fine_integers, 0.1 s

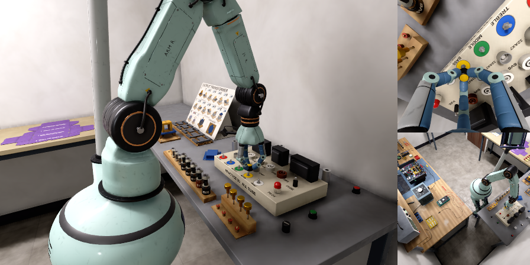R 360 40 97, 0 0 -100, 98 22 0, 15, tips 0 -14 146, 13 8 146, -15 9 146. Base. Camera -104 -574 493, 39 86 -33, 90 -43 -5
35961,3951,9677,19597,24534,13,1535,0,-1447,14606,1347,782,14561,-1469,851,14619,0,0,0

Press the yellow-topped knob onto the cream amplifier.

35742,4002,9477,19602,24534,20,17,0,-410,14096,120,87,13854,-58,-41,13814,-4,12,0
